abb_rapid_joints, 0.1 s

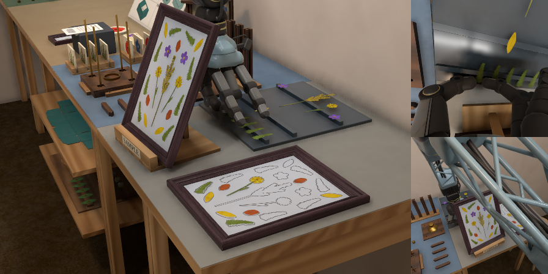R joints -31 54 -20 100 19 30 80, 711 152 19, 2 -12 -99, 21 -97 12, 10, tips 0 -18 158, 30 124 157, 0 15 160, -30 121 161. Torso joints 618. Camera 252 -1013 560, 30 85 -44, 93 -36 -4
MoveAbsJ [-31.1,54.0,-20.1,100.4,18.6,29.9,80.5], vmax, fine, tool0;
g_MoveTo 10.1;
Set_thumb [0.0,-18.5,157.9];
Set_index [30.3,124.0,157.4];
Set_middle [0.0,14.9,159.8];
Set_ring [-30.3,120.8,160.5];
Set_torso [617.8];

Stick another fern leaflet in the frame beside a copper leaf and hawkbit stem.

MoveAbsJ [-31.1,54.1,-20.1,100.4,18.6,30.0,80.5], vmax, fine, tool0;
g_MoveTo 7.1;
Set_thumb [0.0,-17.2,157.2];
Set_index [30.3,118.0,162.4];
Set_middle [0.0,13.2,159.2];
Set_ring [-30.3,122.4,159.2];
